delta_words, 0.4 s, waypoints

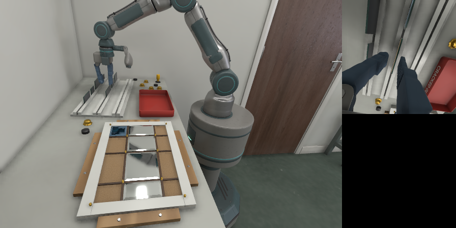R -300 323 898, 0 100 0, 100 0 8, 27. Base. Camera 405, 4 48 88, 100 -8 0

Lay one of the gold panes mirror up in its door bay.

R left 5 down 47 near 2 close 6 B500500500
